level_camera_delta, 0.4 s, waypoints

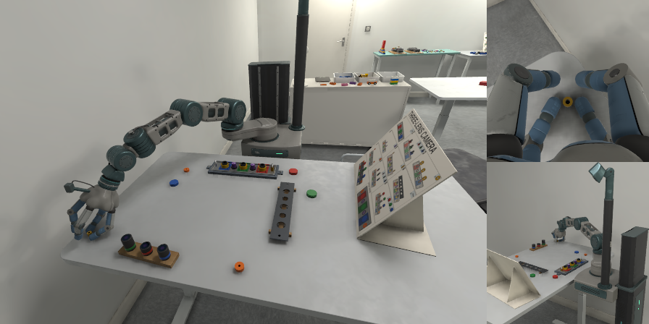R -542 539 521, -49 73 -48, -12 48 87, 36, tips 0 -27 157, 27 0 157, 0 27 157, -28 0 157. Base. Camera 568, -3 52 86, 100 7 0

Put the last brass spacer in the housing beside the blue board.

R500500500500500500495t500499500i500500501m500495501r505500501 B500500500
